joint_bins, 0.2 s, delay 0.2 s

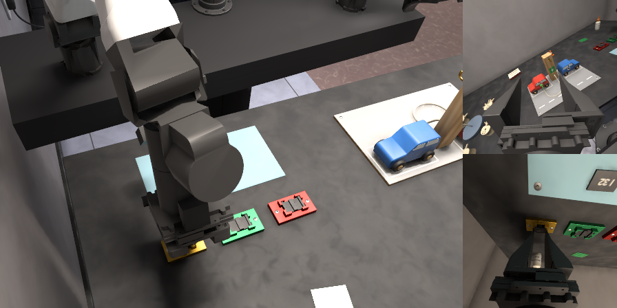R joints 7 20 117 20 95 9, 437 -262 27, 40 -4 -92, 5 100 -2, 21. L joints -55 -51 171 16 20 120, 281 315 199, 91 -35 -25, -41 -88 -26, 75. Camera 680 -345 522, -55 33 -77, 44 89 6

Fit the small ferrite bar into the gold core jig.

128 128 128 128 128 128 133 128 128 128 128 128 128 255
